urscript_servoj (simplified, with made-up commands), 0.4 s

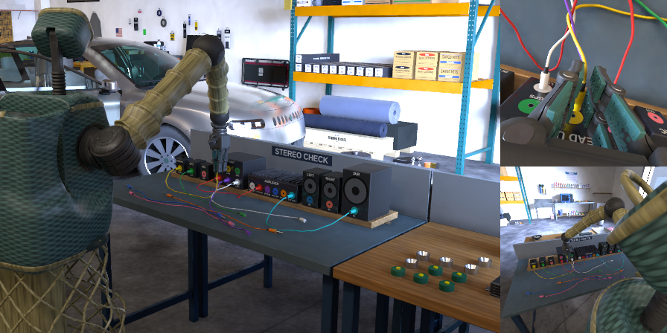R joints 129 8 24 87 -31 -51 43, 832 -91 121, -1 -1 -100, 19 98 -1, 12. Torso joints 669. Camera -1291 -1556 711, 83 51 -22, 53 -85 1
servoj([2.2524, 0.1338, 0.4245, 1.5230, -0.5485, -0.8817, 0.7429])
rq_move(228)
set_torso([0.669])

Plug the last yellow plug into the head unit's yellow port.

servoj([2.2375, 0.1329, 0.4253, 1.4925, -0.5452, -0.8943, 0.7304])
rq_move(255)
